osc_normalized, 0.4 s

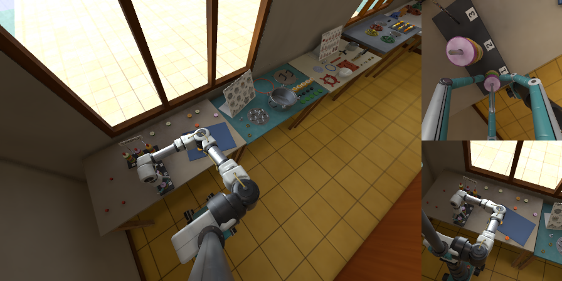R 391 131 63, 0 0 -100, -88 -47 0, 41, tips 0 -27 199, 24 14 199, -23 14 199. Base. Camera 36 -39 1093, 40 -27 -88, -55 -83 0

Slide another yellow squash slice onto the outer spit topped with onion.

[0.007, -0.016, 0.429, 0.000, 0.000, 0.000, 0.34, 0.000, -0.038, 0.000, 0.033, 0.019, 0.000, -0.032, 0.019, 0.000, 0.000, 0.000, 0.000]
